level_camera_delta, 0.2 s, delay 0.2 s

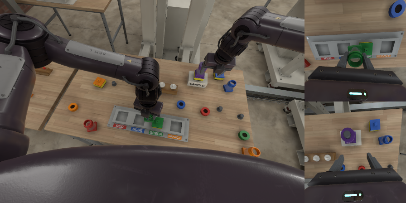R 280 512 431, 4 97 24, 99 0 -16, 72. L -16 589 242, 0 100 0, 95 0 -32, 43. Base. Head 2 62. Camera 689, 0 88 47, 100 0 0

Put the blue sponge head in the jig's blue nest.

R571507557509499499500 L543500487500507500487 B500500500
